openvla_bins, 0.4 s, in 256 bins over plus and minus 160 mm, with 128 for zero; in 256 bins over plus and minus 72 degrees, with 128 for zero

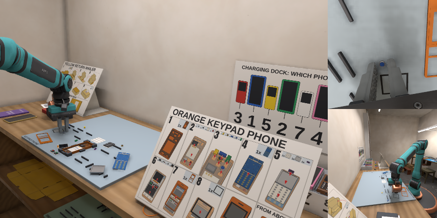R -470 98 1243, -5 96 28, -77 14 -62, 17. Base. Camera 496, 5 -96 -28

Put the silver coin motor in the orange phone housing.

128 128 128 129 129 129 33 128 128 128
